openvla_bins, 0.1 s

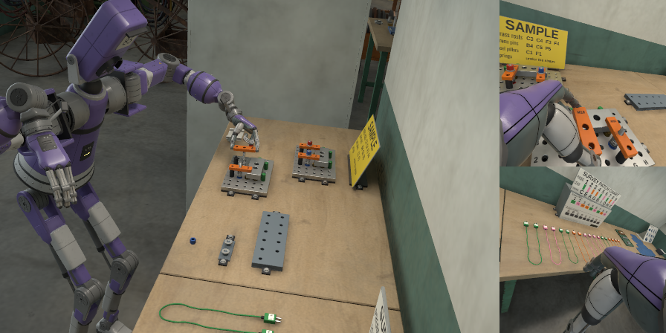R -446 54 1158, -7 87 48, 64 41 -65, 96, tips 15 -12 123, 21 106 124, 4 106 125, -13 107 122. L -19 -73 1897, -14 94 -31, -99 -11 9, 55, tips 14 0 124, 15 -95 126, 6 -45 63, -10 -43 56. Base. Camera 954, 7 -87 -48

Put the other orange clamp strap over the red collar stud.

128 128 128 128 128 128 255 128 128 128 128 128 128 128 128 128 128 128 128 128 131 130 128 128 128 105 128 128 128 128 128 128 128 128 128 128 128 128 128 128 128
